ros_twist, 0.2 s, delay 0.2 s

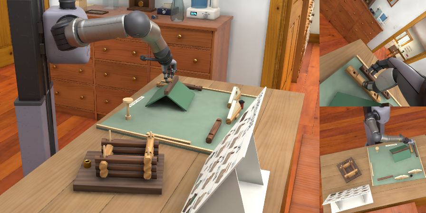R 463 84 61, 7 13 -99, 46 87 15, 26, tips 13 20 105, 20 59 105, 5 59 106, -9 34 55. Base. Camera 325 -1662 643, 5 92 -38, 100 -5 2

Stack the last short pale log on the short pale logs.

twist: {linear: {x: 0.001, y: 0.000, z: -0.063}, angular: {x: -0.03, y: -0.02, z: 0.04}}
gripper: {position: 0.027}
thumb: {thumb_x: 0.000, thumb_y: 0.000, thumb_z: 0.000}
index: {index_x: 0.000, index_y: 0.000, index_z: 0.000}
middle: {middle_x: 0.000, middle_y: 0.000, middle_z: 0.000}
ring: {ring_x: 0.000, ring_y: 0.000, ring_z: 0.000}
cmd_vel: {linear: {x: 0.000, y: 0.000}, angular: {z: 0.00}}
